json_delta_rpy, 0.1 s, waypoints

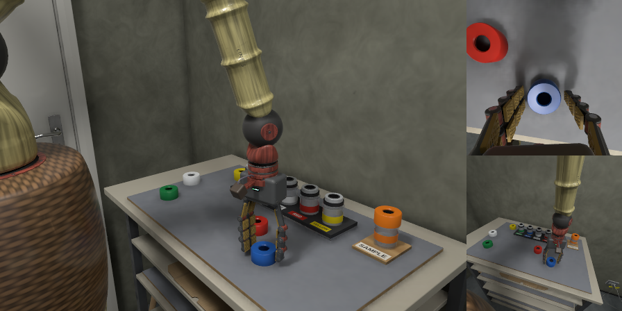R 499 -194 892, 0 0 -100, 20 -98 0, 72. Base. Camera -14 -751 1360, 58 75 -31, 78 -62 -3

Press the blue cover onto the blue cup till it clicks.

{"arm": {"position": {"x": 0.2, "y": 0.2, "z": -1.3}, "rotation": {"roll": 0.2, "pitch": -0.1, "yaw": 0.4}, "grip": 0.36}, "base": {"forward": 0.3, "left": 0.5, "turn_left": 0.0}}
